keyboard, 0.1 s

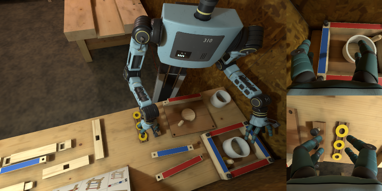R 59 776 225, 3 100 -5, -91 1 -40, 58, tips 19 -37 131, 19 37 131, -19 37 131, -19 -37 131. L 701 752 178, 22 71 -67, -95 0 -31, 112, tips 19 66 131, 19 -66 131, -19 -66 131, -19 66 131. Base. Camera 906, 3 86 50, 100 -4 0

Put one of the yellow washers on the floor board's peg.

R> a4 f17 s3 e1
